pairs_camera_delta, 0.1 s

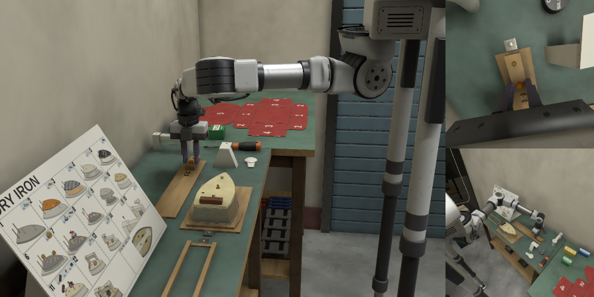R -100 34 1499, 3 93 35, 98 3 -18, 25. Base. Camera 1399, -3 -93 -36

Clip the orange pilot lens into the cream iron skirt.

position x=+0 y=+0 z=+0 rotation rx=+0.0 ry=+0.0 rz=+0.1 grip=-25 | base forward=+0 left=+0 turn_left=+0.0
